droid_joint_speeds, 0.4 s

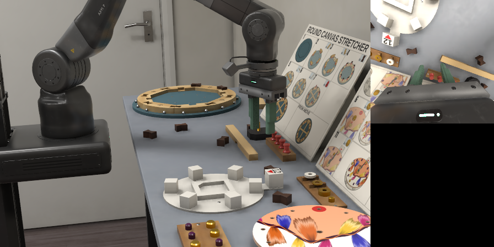R joints 31 47 71 0 62 -57, 517 -351 92, -1 0 -100, -45 90 1, 42. Torso joints 487. Base. Camera 161 -1666 488, 13 95 -27, 99 -15 -5

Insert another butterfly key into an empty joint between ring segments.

[0.24, 0.26, -0.38, 0.01, 0.11, -0.29, 0.62, 0.000, 0.000, 0.000, 0.000]
